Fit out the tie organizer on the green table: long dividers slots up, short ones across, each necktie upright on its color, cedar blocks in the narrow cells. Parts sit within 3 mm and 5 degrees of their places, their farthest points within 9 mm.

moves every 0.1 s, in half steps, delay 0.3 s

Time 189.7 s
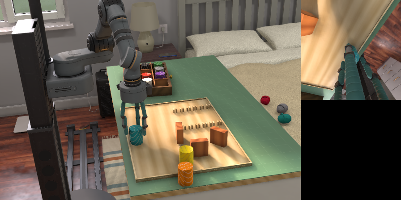C527 R474705582501600500484500401061e456594625

hold
hold
hold
hold
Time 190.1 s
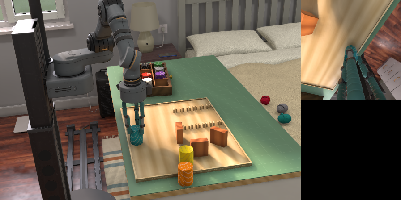C527 R474705582501600500484500401041e456594625

R500476500
R501450506
R500442531
R501446561
R504454585
R505466599
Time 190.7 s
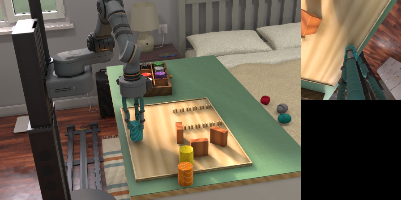C527 R474696585501600500484500401041e454589630

R504474605e478476587
R505480607
R503484608
R505486607
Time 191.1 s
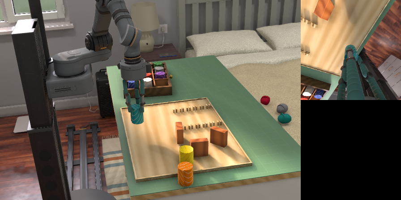C527 R475688605501600499484499401041e449581649

R504488605
R505488607
R505490609
R505492607
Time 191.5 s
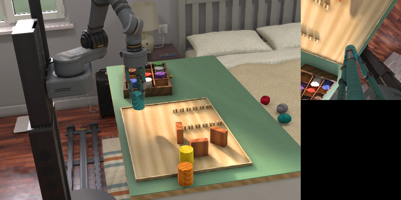C527 R476685629501600499484499401041e444577666

R505494607
R505494607
R505494607
R505494607
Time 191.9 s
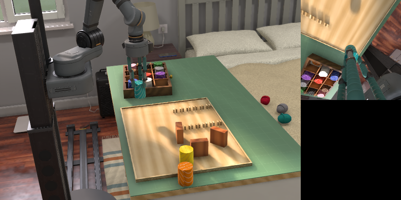C527 R478683653501600499483500401041e437574680

R505496607
R504498605
R505498607
R507498607
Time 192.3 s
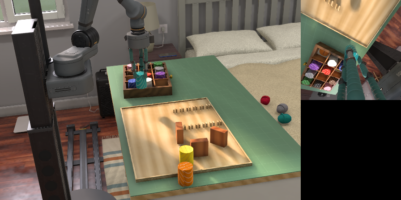C527 R479682677501600499484500401041e432573690

R505498607
R507500607
R507500607
R507502607
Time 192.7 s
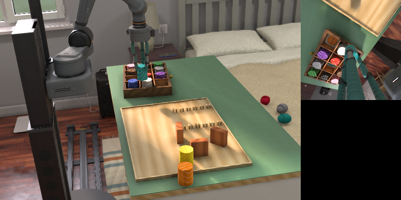C527 R480681701501600500484500401041e430574698

R506504605e510522547
R505504601
R505506589
R507508572
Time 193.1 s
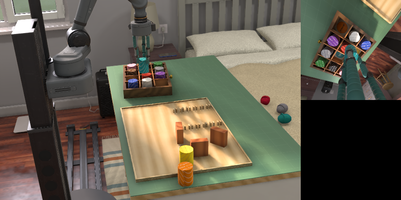C527 R481682725501600500484500401041e432578708

R508514545
R503516524
R502510510
hold
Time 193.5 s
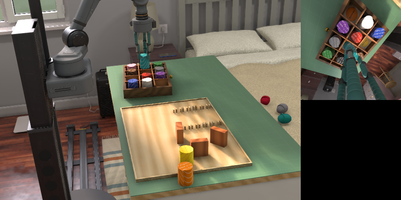C527 R482684741501600500484500401041e435582716

R502500498
hold
hold
hold
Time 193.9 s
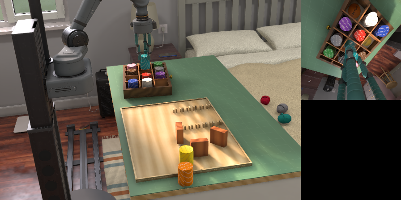C527 R482685742501600501484501401041e436582717

hold
hold
hold
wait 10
R500520502
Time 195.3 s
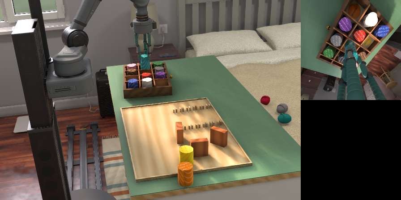C527 R482685742501600501484501401041e436582717

R498542502
R498556502
R500558500
R500552500
R500540500
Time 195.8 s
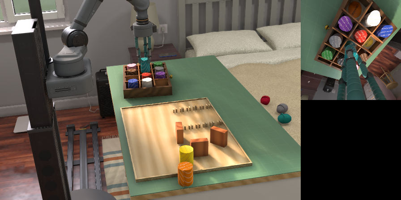C527 R482693742501600501484501401041e439585719

R500528500
R500518500500500500518
R500510500
hold
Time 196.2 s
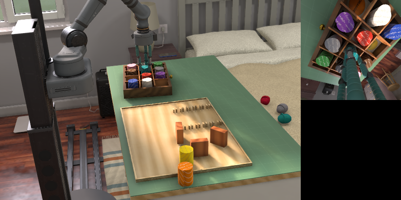C527 R482702742501600501484501401041e442589721

hold
hold
hold
hold
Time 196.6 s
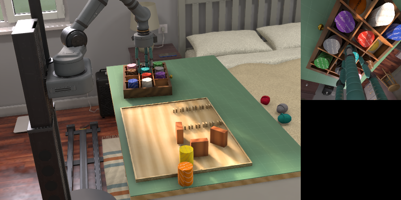C527 R482704742501600501484501401059e443590721

hold
R500480500
R500462500
R500460500
R500470500
R500484500
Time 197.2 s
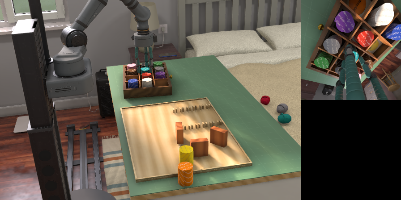C527 R482701743501600501483501401059e441588720

hold
R500500500
hold
B500499500
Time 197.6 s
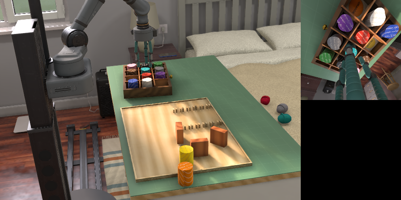C527 R482695742501600501484501401059e440586719

B500491500
B500476500
B499461500
B499453500
B500454500
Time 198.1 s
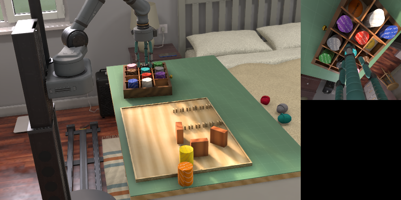C527 R483696739501600500484500401059e441586715

B500463500
B499478500
hold
hold
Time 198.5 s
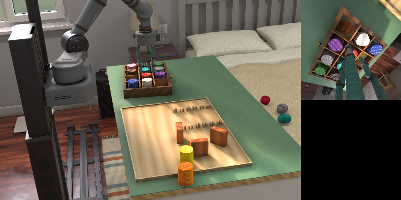C527 R487695718501600501483501401059e444586696

hold
hold
hold
hold
